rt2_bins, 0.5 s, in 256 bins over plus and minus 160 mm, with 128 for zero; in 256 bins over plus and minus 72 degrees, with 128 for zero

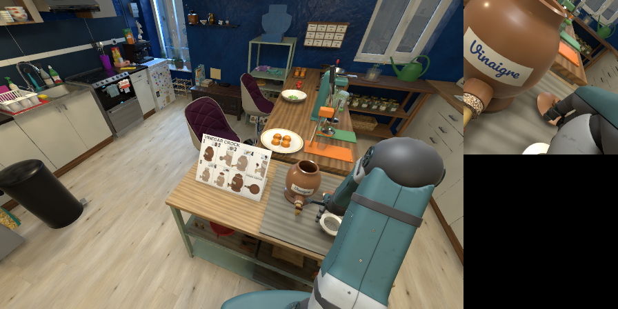R 489 -242 985, 3 5 -100, 81 -59 0, 70, tips 15 -11 124, 15 105 124, 6 43 74. Base. Camera 25 173 1724, 76 0 -65, 0 -100 0

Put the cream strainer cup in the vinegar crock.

0 115 82 102 125 131 123 67 128 128 128 128 128 128 128 128 128 128 128 128
